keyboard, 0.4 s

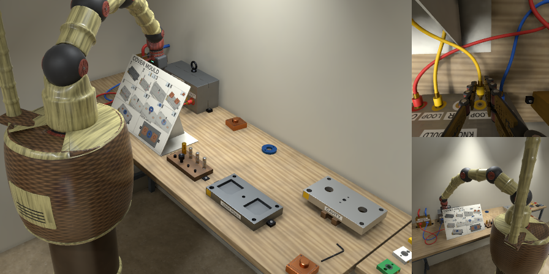R -193 987 2022, 6 100 5, -64 1 77, 17. Base. Camera 1058, 1 53 85, 100 -2 0

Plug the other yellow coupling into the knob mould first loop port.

> d1 s1 x17
